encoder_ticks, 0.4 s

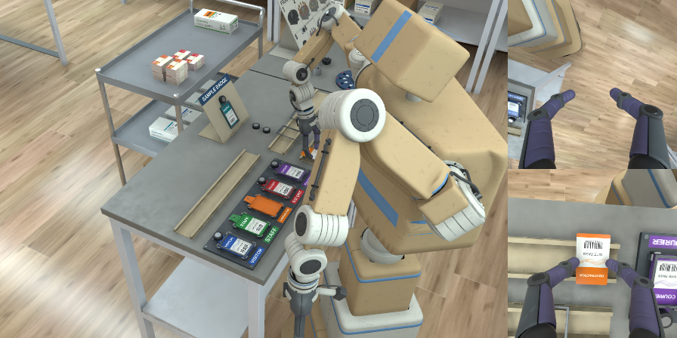R joints 74 92 -118 116 -57 -6 54, 103 -466 28, -21 15 -97, 57 82 0, 40, tips 0 -28 146, 0 28 146. L joints 139 -17 146 126 36 19 73, 324 332 226, 0 0 -100, 22 98 0, 53, tips 0 35 146, 0 -35 147. Torso joints 621. Base. Camera 492 925 1204, -9 -74 -66, -99 13 0
2885,3096,702,3371,1399,1982,2660,40,0,-28,146,0,28,146,3625,1855,3710,3476,2456,2266,2880,53,0,35,146,0,-35,147,621,0,0,2048

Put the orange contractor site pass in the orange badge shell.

2885,3096,702,3371,1399,1982,2660,21,0,-23,146,0,23,146,3625,1855,3710,3476,2456,2266,2880,53,0,35,146,0,-35,147,621,0,0,2048
